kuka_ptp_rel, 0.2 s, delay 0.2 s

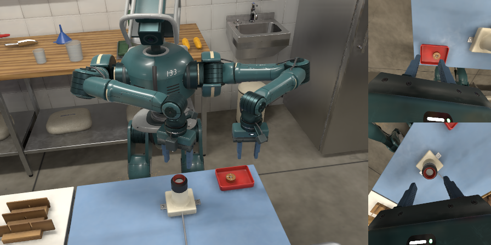R joints 115 -3 -103 72 -62 85 95, 446 87 208, 0 0 -100, 40 91 0, 68. L joints 122 72 -114 118 -78 92 -135, 376 321 170, -1 0 -100, 0 -100 0, 45. Torso joints 385. Base. Camera 1238 136 919, -82 -3 -58, -1 100 -3

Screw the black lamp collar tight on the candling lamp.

END
